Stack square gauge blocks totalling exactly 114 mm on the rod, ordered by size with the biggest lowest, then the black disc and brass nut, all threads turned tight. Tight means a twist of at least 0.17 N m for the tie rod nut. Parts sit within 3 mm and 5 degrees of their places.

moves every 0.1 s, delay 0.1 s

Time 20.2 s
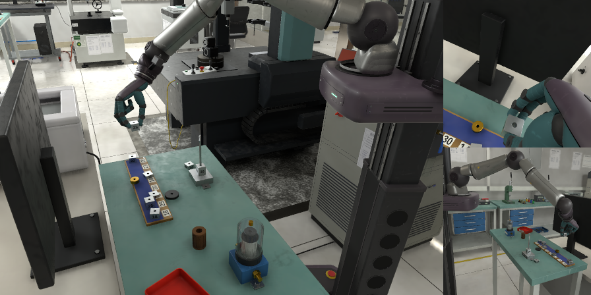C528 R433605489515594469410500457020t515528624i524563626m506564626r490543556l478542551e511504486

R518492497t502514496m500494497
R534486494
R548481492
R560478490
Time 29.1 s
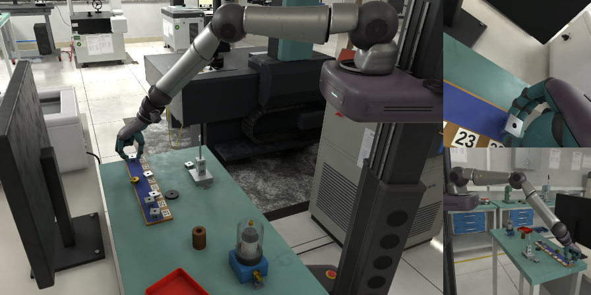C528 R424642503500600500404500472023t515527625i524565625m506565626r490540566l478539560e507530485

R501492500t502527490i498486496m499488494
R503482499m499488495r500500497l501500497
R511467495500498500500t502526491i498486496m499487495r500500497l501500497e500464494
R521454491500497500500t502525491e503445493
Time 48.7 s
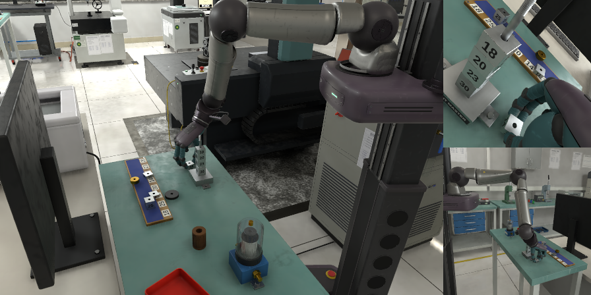C528 R474644498500600500421500439019t515530624i523565625m506564625r490540563l479540557e506526464

R502448499500504500500t502524491r500500497l500500498e505460484
R502435496500506500500
R505429494500507500500t502523492i498488496m499488495r500500497l500500498
R508428489500508500500t502521493i498489497l500501498
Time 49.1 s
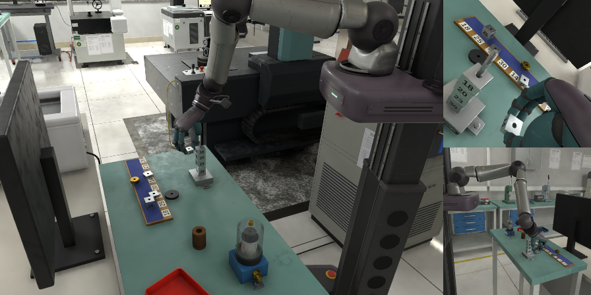C528 R474628498500600500418500443019t515530624i524564625m507564625r490540560l479540555e507514460

R512430483500510500500m499489496r500501497l500501498e525439469
R517439473500511499500t502520494i498490497m500490496l500501498e530443462
R522452464500510499500t502519494e533451460
R521472466500509499500t502518494i499490497r500501499
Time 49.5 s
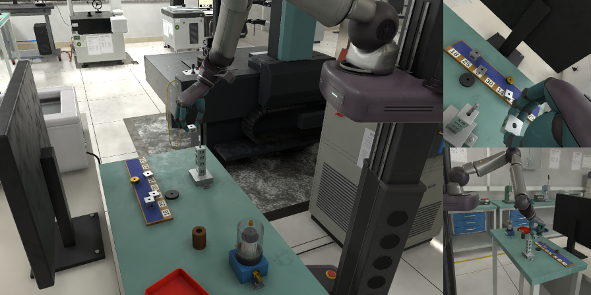C528 R478606492500600500412500453020t515529624i523564625m506564625r490541557l478541552e515494451

R516489475500507500500i499491497m500491496l500501499
R510499486500505500500r499502499
hold
hold
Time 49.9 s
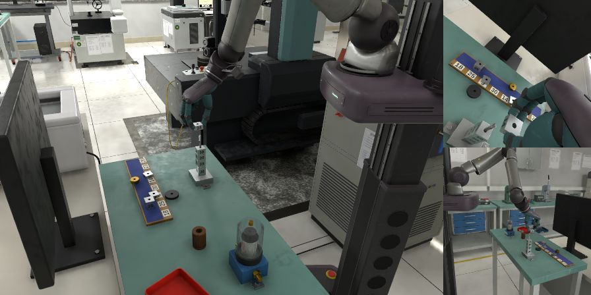C528 R483602483500600501409500460020t515529624i523564625m507564625r490542556l478542551e522485442

Rt502520494i499490497m499490496
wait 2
R503501497499499500500
R506503493499498501500
R507507491499498501500
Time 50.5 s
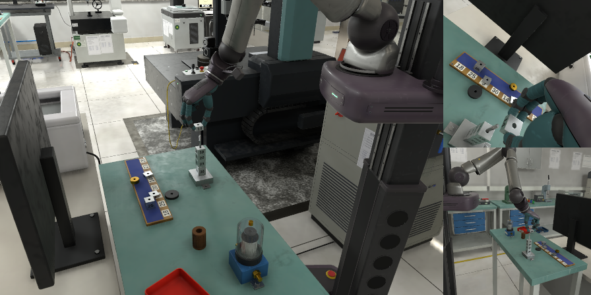C528 R483602483500600500409500460020t515529624i524564625m506564625r490543556l478542551e522485441

R506510493
R503510496499499500500
R501508499
R500506500
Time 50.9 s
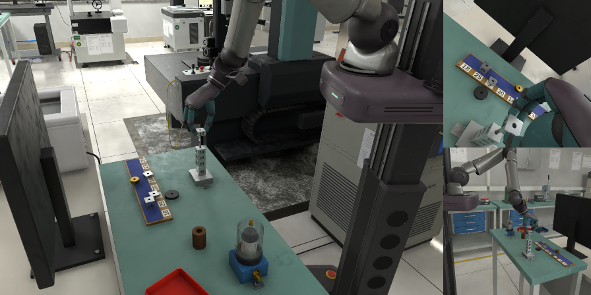C528 R485605480499600499409499458020t515529624i524564625m506564625r490543556l478542551e521487441

R501505501
hold
hold
hold
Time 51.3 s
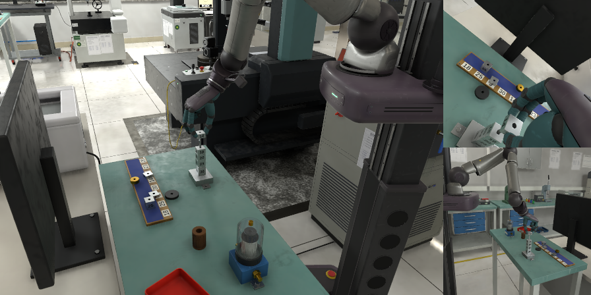C528 R485607480500600499409499458020t515529624i524564625m506564625r490543556l478542551e520488441

hold
R503505499501500504500
R504509499502500507500
R504512500
R502511501501500502500
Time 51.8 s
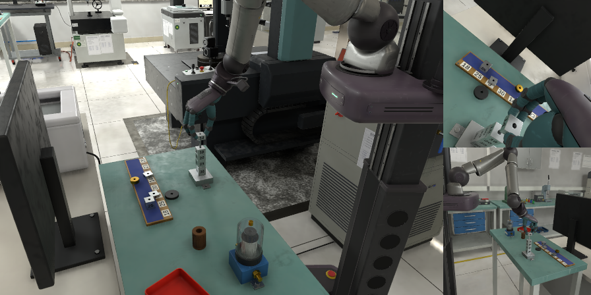C528 R485609480495600500409496458020t515529624i524564625m506564625r490543556l478542551e519490441

R502508501
hold
hold
hold
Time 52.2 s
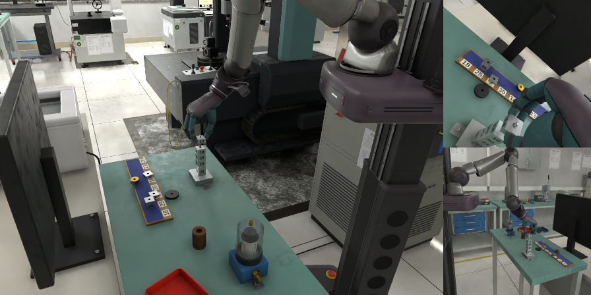C528 R485611480494600501409495458020t515529624i524564625m506564625r490543556l478542551e518492441

R500504501499500497500
R499508502498500495500
R499512502
R500513501t502515496i499492498m500492497
R501511501t500505499i500497499m500497499
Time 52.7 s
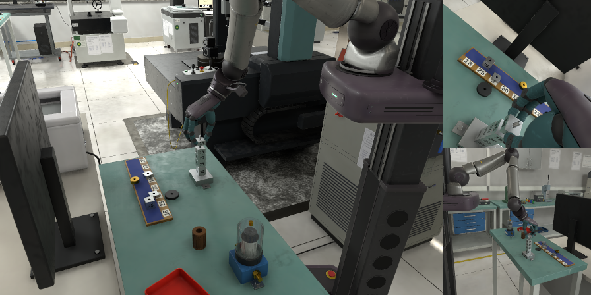C528 R485614480498600499409498458020t515529624i524564625m506564625r490543556l478542551e517494442

R501507501t500499500i500501500m500501500
Rt500497500i500503500m500503500
R501500501t500495500i500505500m500505500
R501495500t500495500i500506500m500506500r500500503l501498503
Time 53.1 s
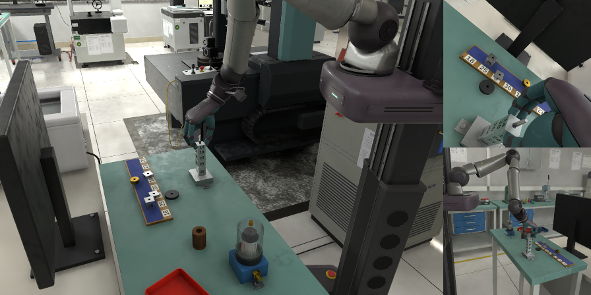C528 R485617480499600499409499458023t515527624i524566625m507566625r490543556l478542551e516496443

R501487500i500504500r500499504l500499503
R501475500m500502500r500498507l500499504
R501467501r500499504l500499502
R501467501r500501504l501497504
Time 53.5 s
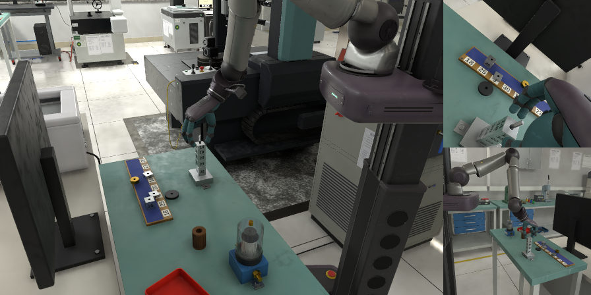C528 R485613480499600499409499458033t515523624i524571625m507571625r490541560l478541554e517493442

R501474501r500500502l501498503
R501484501r500500502l501499503
hold
R501497501r500500501
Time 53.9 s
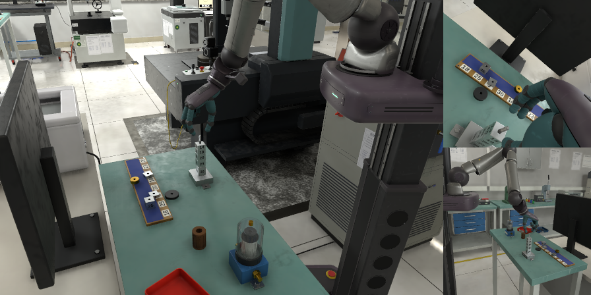C528 R485604480499600499409498458034t515522624i524571625m507571625r490541564l479538558e521485442

Rr500499501l500501501
hold
Rr500499501
Rt500499500i500502500m500499500
Rt500492501i498510502m499490494
Rt500480502i496522502m498476477
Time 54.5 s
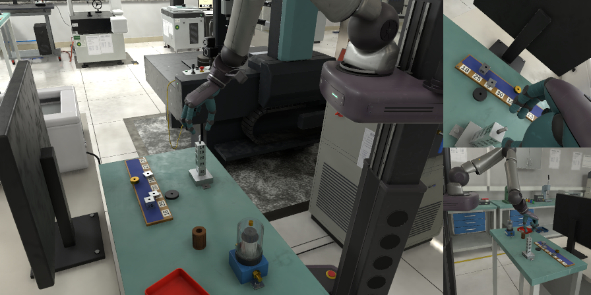C528 R485604480499600499409499458034t515522624i524572625m507571625r490540566l478539559e522485442

Rt500471500i494526500m499475462
Rt500473497i496524497m499484461
Rm500494475
Ri496507498m501499487
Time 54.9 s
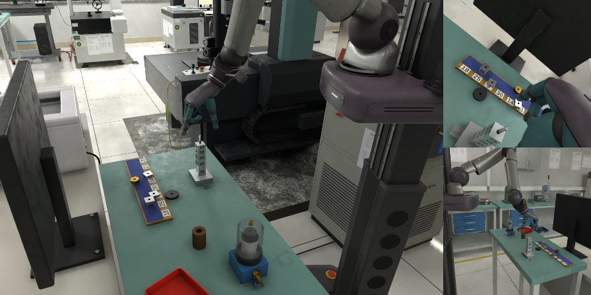C528 R485604480499600499409499458065t515492624i519602625m505544584r490540566l478539559e522485442

Rm501500493
hold
R501495501t500515501i499490501
R501488500t500517499i499488501e506492496
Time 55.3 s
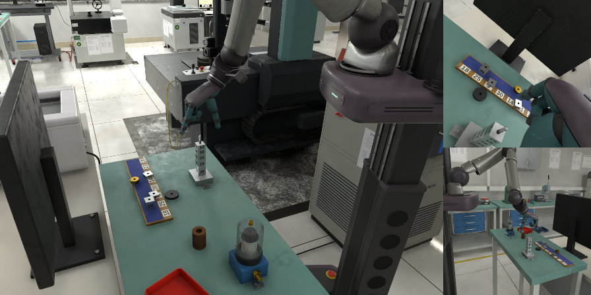C528 R485604480499600499409499458071t515488623i515604624m506544575r490540566l478539559e522485442

R494479495500499500500t501516497i500488500e511486493
R482473486500498500500t500511490i500489491e516482488
R468478475500497500500t501511484i500488485e515487485
R456493467500496500500t501511486i501489483e507500483
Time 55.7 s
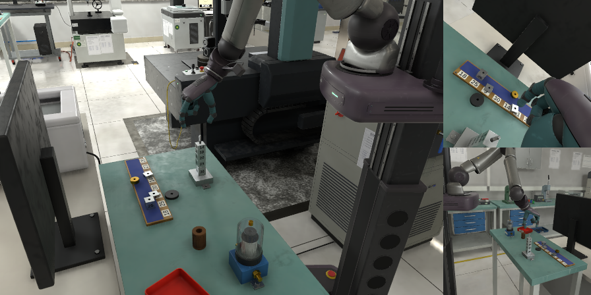C528 R482597478499600499410499457041t515509618i515586621m506544574r490540566l478539559e525481440

R450510462t501511491i501490489e497516483
R448525461500496500500t500504497i501495496
R452537463500496500500t500505499i500496499
R459548468501496500500t500501500i500498500
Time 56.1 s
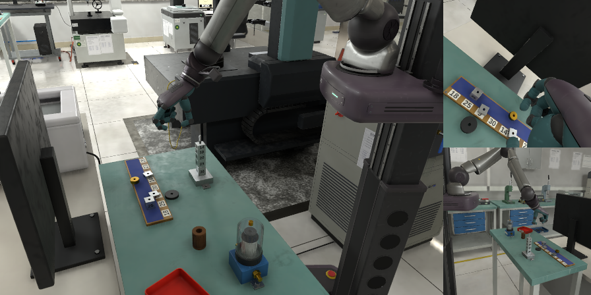C528 R466601465500600499412499453024t516520606i516575607m506544574r490540566l478539559e525484435

R468558474501497500500t500506499i501494498m500500497r500500498l501500498
R476565481500497500500t500499500i500498500m500499500r501500500l501500500e477559497
R484568487500497501500t500506499i501493498m500499498r500500498l500500499
R490569492500497501500t500499500i500499500m500500501r500500501l500500501
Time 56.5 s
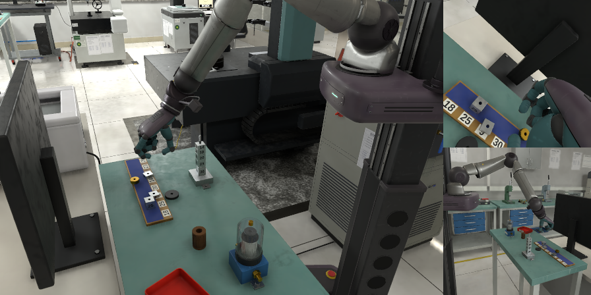C528 R455619456501600500414501449019t516523606i517570607m506544573r490540565l479539558e518499433

R495561496i500502501m500500501l500500501
R498548499
R500530501500499501500
R501515501
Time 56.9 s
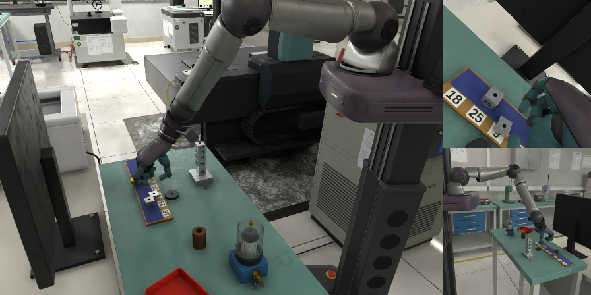C528 R452639455500600500415500447020t516523606i517571607m506543574r490540566l479539559e513517434

hold
hold
hold
R499503500
R498507499
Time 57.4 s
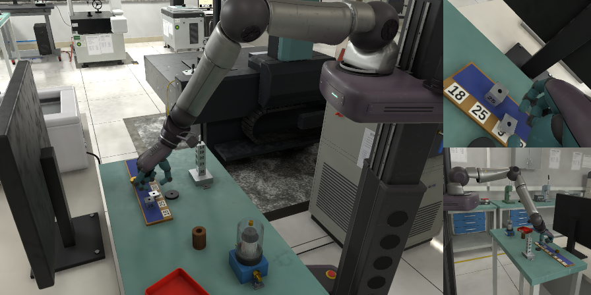C528 R453641455500600500415500447020t516522606i517572608m506543574r490540566l479539559e513520435

R497513499
R497517499
R499517500
R500514500t501505501i500494500
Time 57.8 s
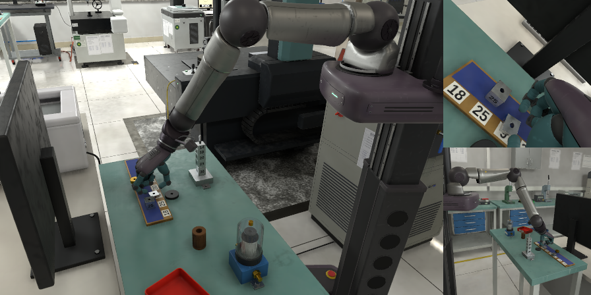C528 R451645454500600500415500447020t516522606i517572608m506543574r490540566l479539559e512523435

R501510501t501504501i500499500
R501506500t501503500i501496499m500500499r500500499l500500499
R500503500t501502500i501495500m500501500r500500501l500499500
R501502500i500496501
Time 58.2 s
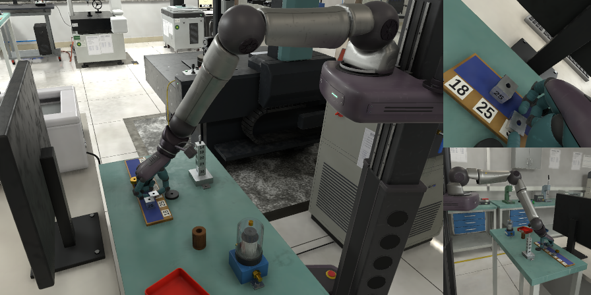C528 R451649454500600500415500447015t517526607i517569607m506543574r490540566l479539559e512527436

Rt500502500i500496501m500500501r500500501l500500501
R502500501t500499500i499500500
R502493501t500502499i500497499m500500499r500500499l500501499
R502482502t500505498i501494498m500500497r500500497l501500497
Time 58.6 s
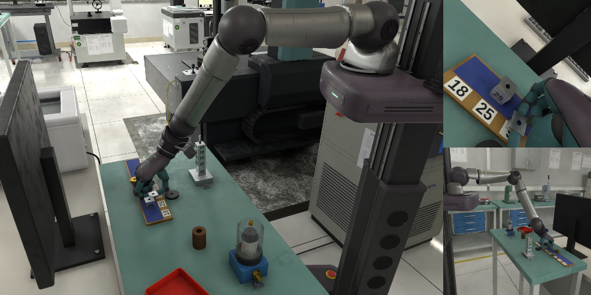C528 R451649454499600500415500447012t517527606i518565607m506544574r490540566l478539560e511527436

R503463502t500508497i501492497l501501497e505470493
R505447504500502500500m500500497r500500497e508457491
R514439512500503500500t501508497i502491497m500500497r500500497l501501497e511449492
R524438520500505500500m500500497r500500497e512447497
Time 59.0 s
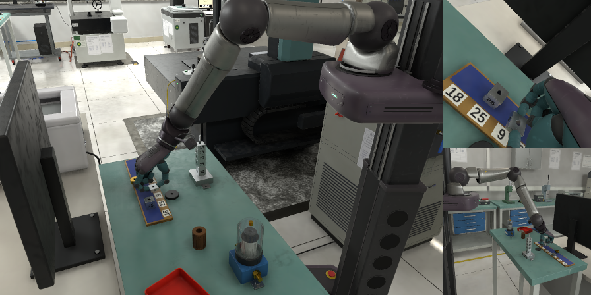C528 R452640454500600500415500447011t517528606i518564607m506544571r490540563l479540557e513519434

R534442529500505499500m500500497r500500497e513449501
R539447534499505499500i501491496m500500497r500500497l500500498e513452504
R543451538499504499500
R546455539500504500500m500500497r500501497l500500498
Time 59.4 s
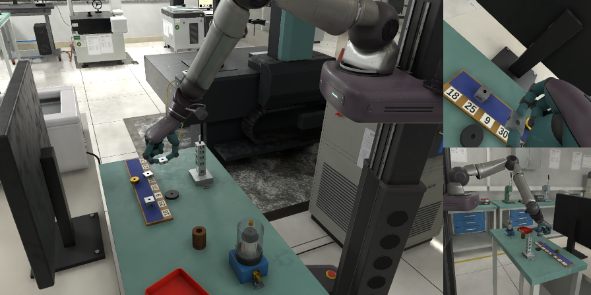C528 R460620462500600501412500452010t518528607i518564608m506544568r490540560l479540554e517502434

R547461541500504500500
R546469540500505500500m500500497l500501498
R536484532500505499500
R524498521500504499500m500501498r499501499
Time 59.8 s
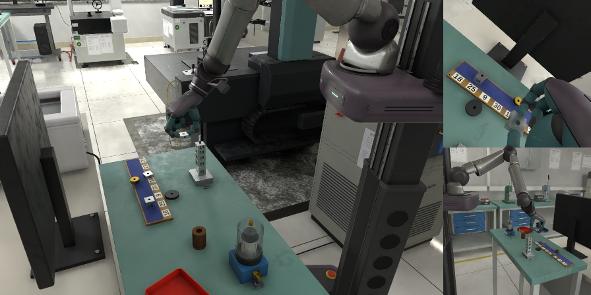C528 R475607475499600500410499456010t518528607i518564608m506544565r490541557l479540552e521489438

R513504511500503499500
hold
Rr500502499l500501500
R502500501
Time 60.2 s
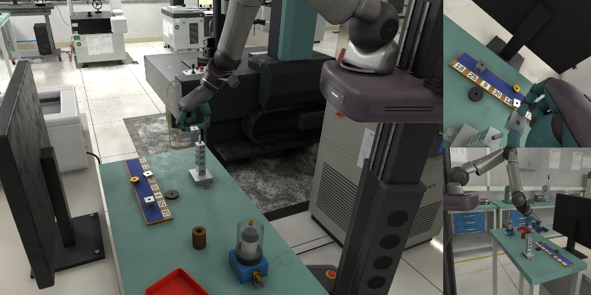C528 R480607480500600500408500460011t518528607i518564608m506545563r490542557l478541551e520489440

hold
hold
R506500501499498500500
R511502501499497499500
R513506501499496499500
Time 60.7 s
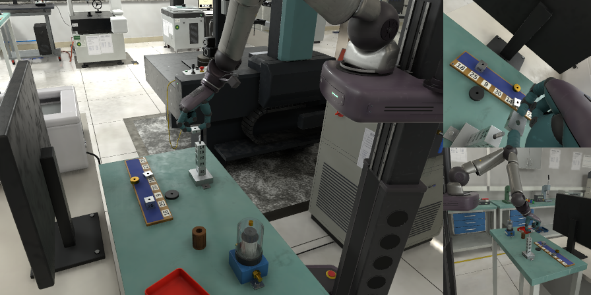C528 R481607480500600500409500459011t518528607i518564608m506545563r490543556l478542551e520489440

R511509501
R506510502
R503508502
R501506501
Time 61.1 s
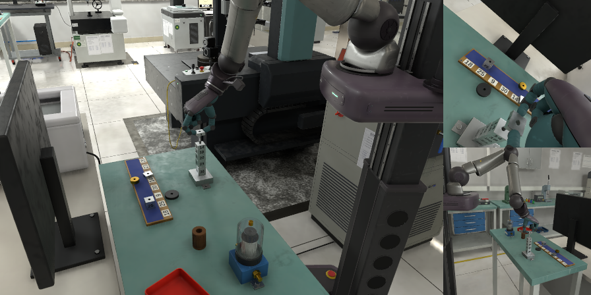C528 R484610481501600500410501457011t518528607i518564608m506545563r490543556l478542551e519491441

R501505500
hold
hold
R501500501
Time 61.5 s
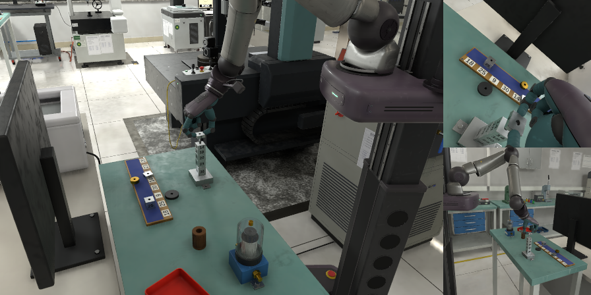C528 R484612481501600500410501456011t518528607i518564608m506545563r490543556l478542551e518492442

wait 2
R502505500502499505500t499508496i502491495
R503509500503500509500
R503512500503500507500
R502511501501500503500
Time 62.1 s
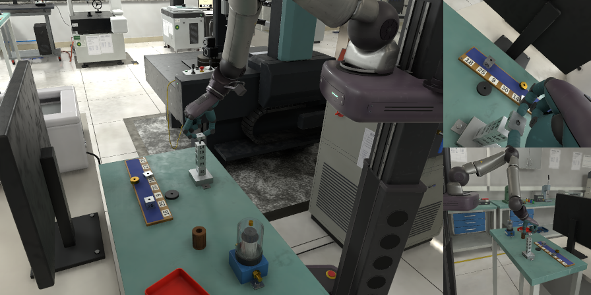C528 R484613481497600501410498456011t517528607i518564608m506545563r490543556l478542551e517494441

R501508501
R501504501
R501501501500500499500
hold
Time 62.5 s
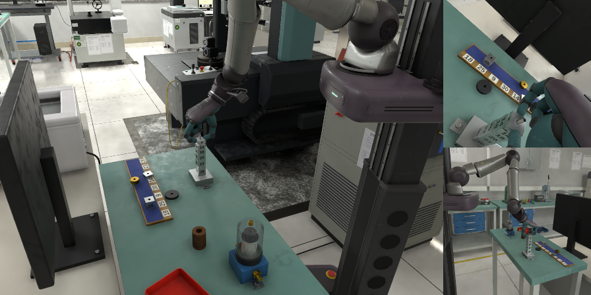C528 R484616481495600502410496456011t517528607i518564608m506545563r490543556l478542551e516497442

hold
hold
R501500501499500499500
R500501501498500497500
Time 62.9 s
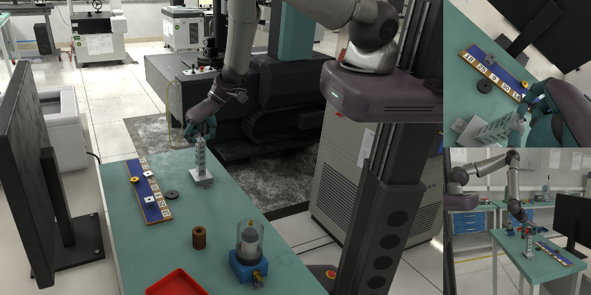C528 R484616481496600502410497456011t517529607i518564608m506545563r490543556l478542551e516497441

R500502501498500496500
R500502501498500495500t500506498i501493497
R500503501t500502499i500497499
R501503501t500499500i500501500
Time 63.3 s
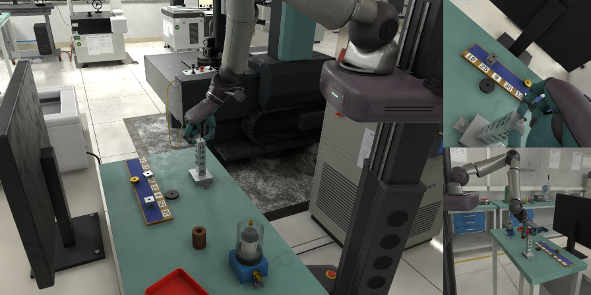C528 R484617481500600500410500456011t517528607i518564608m506545563r490543556l478542551e515497443

Rt500496501i500503500
Rt500494500i500505500
Rt499493501i499507500m500499505r500498503l501498503
Rt500497499i499505500m500499506r500497504l500499503
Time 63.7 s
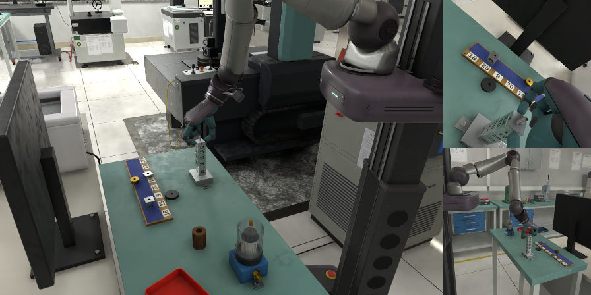C528 R484618481501600500410501456017t517524607i518568608m506545563r490543556l478542551e515497443

Ri499502499m500501507r500498507l500499504
Rt500501499i499500500m500500506r500500504l500499502
R501495501t499492502i498508502m500500505r500500503l501498504e502499497
R501488501500501500500m500499504r500500502
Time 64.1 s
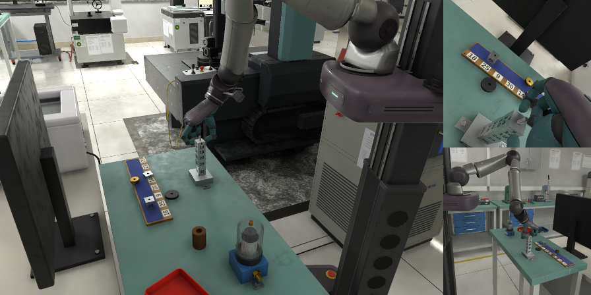C528 R484618481501600500410501456021t517522606i517572608m506544571r490541562l478540555e515497443

R499476499500506500500r500500502l501499504
R497462496500513500500r500500502l500500502
R493454490500520500500r500500502
R488454484500524501500
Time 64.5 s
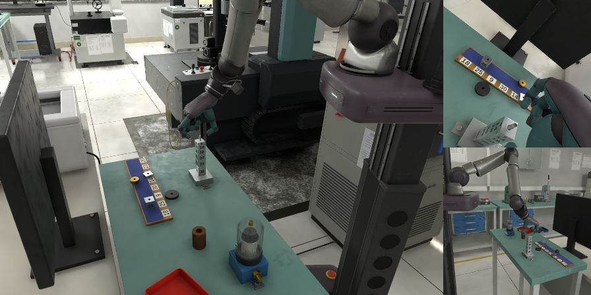C528 R483610480501600500407501464033t516514609i515580610m506544574r490541565l479539559e518492441

R482462477500525501500
R476471470500525500500
R473482468500525500500
R474492469500525500500
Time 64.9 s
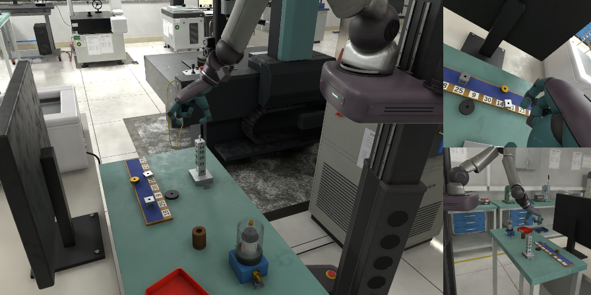C528 R477598472501600499400501491033t516514609i515580610m506544574r490541566l479539559e531478433

R478504472501525500500
R481514476501525500500
R485526480501526500500
R487535483500526501500
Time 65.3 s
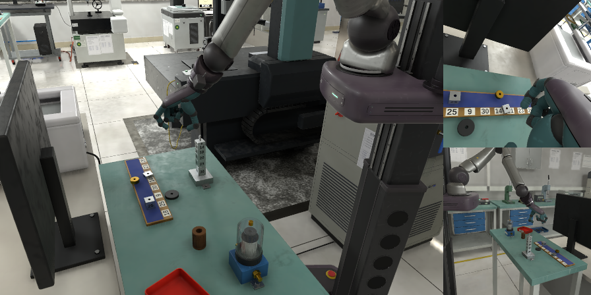C528 R470599463501600500402501519033t516514609i515580610m506544574r490541566l479539559e536477426

R490546486500526501500e493552462
R492555489500525501500e491561463
R494563493501524500500e489567469
R496568496501524500500
